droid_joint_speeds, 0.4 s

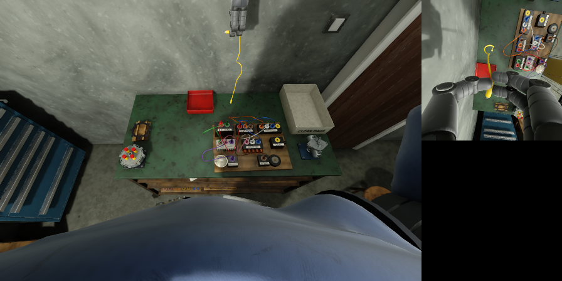R joints 119 19 -124 85 -69 29 -33, 878 -106 1329, 0 1 -100, -99 -11 0, 0, tips 0 -11 159, 15 8 160, -15 11 161. Torso joints 942. Base. Head 0 62. Camera 124 -5 1738, 46 0 -89, 0 -100 0

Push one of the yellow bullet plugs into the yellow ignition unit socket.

[0.00, 0.00, 0.00, 0.00, 0.00, 0.00, 0.00, 1.00, 0.000, 0.000, 0.000, 0.000, 0.000, 0.000, 0.000, 0.000, 0.000, 0.000, 0.000, 0.000, 0.000, 0.00, 0.00]
